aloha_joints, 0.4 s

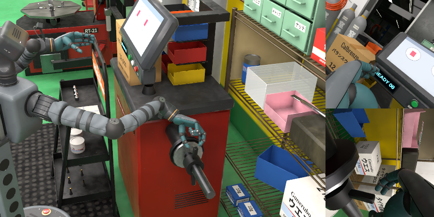R joints 44 76 -40 72 -160 81 -155, 361 -678 791, -49 -55 -67, 71 -71 6, 40, tips 15 19 124, 24 74 126, 6 74 125, -10 40 66, -21 39 59. L joints 86 14 -49 126 32 -79 129, 387 -131 1113, 20 -96 -19, -97 -16 -20, 96, tips 15 12 123, 21 -106 124, 4 -106 125, -13 -107 122, -28 -104 102. Torso joints 529. Camera -916 -1217 1776, 76 41 -51, 48 -88 1
[1.498, 0.244, -0.850, 2.197, 0.566, -1.379, 2.250, 1.00, 0.015, 0.012, 0.123, 0.021, -0.106, 0.124, 0.004, -0.106, 0.125, -0.013, -0.107, 0.122, -0.028, -0.104, 0.102, 0.770, 1.327, -0.697, 1.256, -2.796, 1.421, -2.709, 0.42, 0.015, 0.019, 0.124, 0.024, 0.074, 0.126, 0.006, 0.074, 0.125, -0.010, 0.040, 0.066, -0.021, 0.039, 0.059, 0.529]

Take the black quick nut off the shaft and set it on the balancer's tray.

[1.497, 0.244, -0.850, 2.199, 0.565, -1.380, 2.251, 1.00, 0.015, 0.012, 0.123, 0.021, -0.106, 0.124, 0.004, -0.106, 0.125, -0.013, -0.107, 0.122, -0.028, -0.104, 0.102, 0.871, 1.232, -0.947, 1.122, -2.858, 1.388, -2.664, 0.42, 0.015, 0.019, 0.124, 0.024, 0.074, 0.126, 0.006, 0.074, 0.125, -0.010, 0.040, 0.066, -0.021, 0.039, 0.059, 0.530]
